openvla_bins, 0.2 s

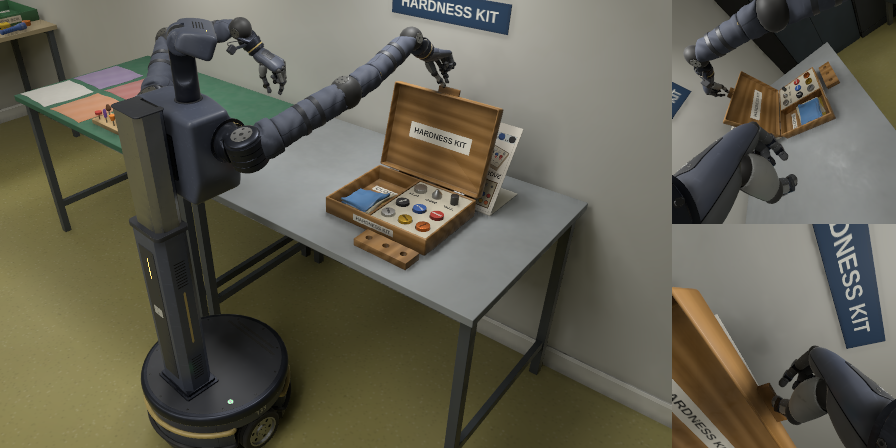R 360 -472 2069, 46 80 38, 48 -59 65, 6, tips 15 32 124, 15 61 125, 6 43 75, -10 40 66, -22 39 59. L -205 -447 2086, 5 78 63, -93 -19 32, 12, tips 15 -28 124, 15 -66 125, 7 -43 74, -10 -40 66, -21 -39 60. Base. Camera 1123, -1 -84 -55

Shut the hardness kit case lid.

128 132 130 126 128 129 16 128 128 128 128 128 128 128 128 128 128 128 128 128 128 128 128 128 128 128 128 128 32 128 128 128 128 128 128 128 128 128 128 128 128 128 128 128 128 128 128
